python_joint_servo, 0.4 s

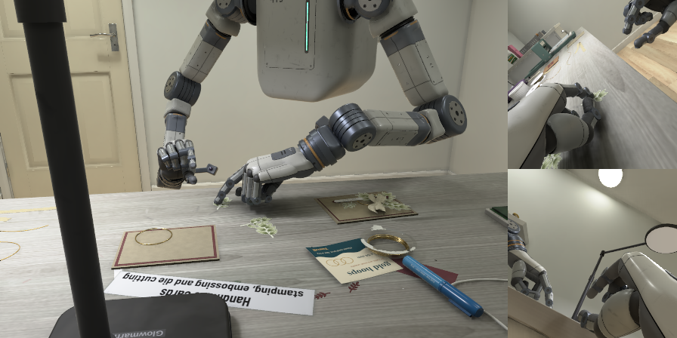R joints 13 38 -65 69 -160 -76 -164, 360 -52 20, 50 85 -13, 6 11 99, 8, tips 15 30 124, 15 63 125, 7 44 74, -10 40 66, -22 39 59. L joints -10 29 -5 115 62 -54 -42, 384 123 -12, 21 -24 -95, -63 71 -32, 0, tips 33 -78 95, 28 -109 122, 6 -41 64, -10 -38 59, -22 -37 55. Torso joints 509. Camera 904 551 296, -73 -60 -32, -63 78 -2
right.servo_j([0.234, 0.660, -1.133, 1.198, -2.785, -1.324, -2.865])
right.gripper.move(0.008)
right.move_thumb(0.015, 0.030, 0.124)
right.move_index(0.015, 0.063, 0.125)
right.move_middle(0.007, 0.044, 0.074)
right.move_ring(-0.010, 0.040, 0.066)
right.move_little(-0.022, 0.039, 0.059)
left.servo_j([-0.178, 0.514, -0.080, 2.002, 1.089, -0.939, -0.727])
left.gripper.move(0.000)
left.move_thumb(0.033, -0.078, 0.095)
left.move_index(0.028, -0.109, 0.122)
left.move_middle(0.006, -0.041, 0.064)
left.move_ring(-0.010, -0.038, 0.059)
left.move_little(-0.022, -0.037, 0.055)
torso.move(0.509)

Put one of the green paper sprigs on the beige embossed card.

right.servo_j([0.301, 0.469, -1.209, 0.824, -2.751, -1.623, -2.847])
right.gripper.move(0.009)
right.move_thumb(0.014, 0.030, 0.125)
right.move_index(0.015, 0.064, 0.125)
right.move_little(-0.021, 0.039, 0.059)
left.servo_j([-0.294, 0.259, -0.208, 2.169, 0.604, -0.930, -0.492])
left.move_index(0.030, -0.106, 0.123)
left.move_little(-0.022, -0.038, 0.055)
